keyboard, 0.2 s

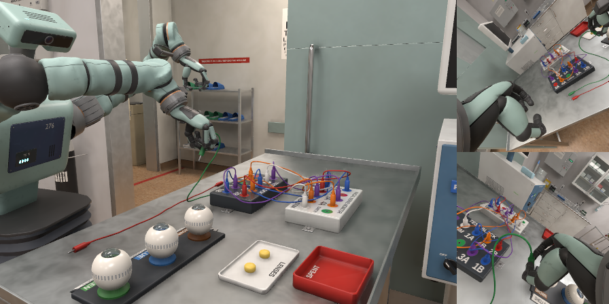R -60 176 819, 12 98 17, 81 0 -59, 1, tips 15 30 90, 15 50 91, 6 38 53. L -104 53 1154, -1 100 0, -96 -1 28, 11, tips 14 -23 91, 14 -56 92, 5 -36 62. Base. Camera 1194, 0 21 98, 100 0 0

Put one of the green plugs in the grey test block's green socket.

R> d30 f1 w33 i6 e1 l4 x1
